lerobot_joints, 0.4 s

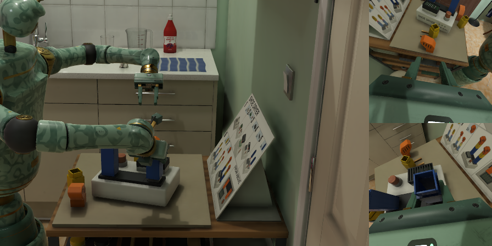R joints 103 45 -99 79 -59 65 -86, 608 -153 149, 9 76 -64, 99 -12 0, 40. L joints 80 77 -67 98 -72 83 -93, 494 307 176, 11 -77 -63, -99 -14 0, 48. Torso joints 244. Base. Camera 868 -1567 794, -11 93 -35, 99 13 2
{"right_j1.pos": 102.8, "right_j2.pos": 45.3, "right_j3.pos": -98.5, "right_j4.pos": 78.7, "right_j5.pos": -59.4, "right_j6.pos": 64.6, "right_j7.pos": -85.6, "right_grip.pos": 37, "left_j1.pos": 80.2, "left_j2.pos": 76.6, "left_j3.pos": -66.7, "left_j4.pos": 97.9, "left_j5.pos": -71.8, "left_j6.pos": 83.1, "left_j7.pos": -92.9, "left_grip.pos": 43, "t1.pos": 243.5, "forward.pos": 0.0, "left.pos": 0.0, "turn_left.pos": 0.0}

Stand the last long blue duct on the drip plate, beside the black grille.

{"right_j1.pos": 101.9, "right_j2.pos": 45.3, "right_j3.pos": -98.4, "right_j4.pos": 78.5, "right_j5.pos": -59.4, "right_j6.pos": 64.1, "right_j7.pos": -86.1, "right_grip.pos": 0, "left_j1.pos": 80.2, "left_j2.pos": 76.6, "left_j3.pos": -66.7, "left_j4.pos": 98.0, "left_j5.pos": -71.8, "left_j6.pos": 83.0, "left_j7.pos": -92.9, "left_grip.pos": 43, "t1.pos": 243.5, "forward.pos": -0.1, "left.pos": -0.1, "turn_left.pos": 0.0}
